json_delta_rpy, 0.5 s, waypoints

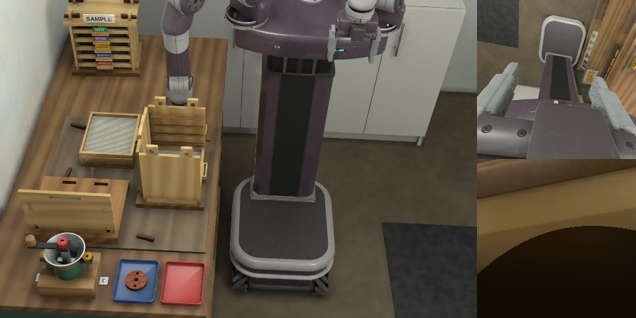R 185 -366 41, -18 0 -98, 0 -100 0, 20. L 273 86 413, 0 0 -100, 0 -100 0, 94. Base. Camera 1657 -195 1457, -69 0 -72, -3 100 3

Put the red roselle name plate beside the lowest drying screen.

{"right": {"position": {"x": 0.0, "y": 0.0, "z": -4.0}, "rotation": {"roll": -0.2, "pitch": -0.4, "yaw": 0.0}, "grip": 0.00}, "left": {"position": {"x": 0.9, "y": -0.5, "z": -0.4}}, "base": {"forward": 0.4, "left": 0.0, "turn_left": 0.0}}
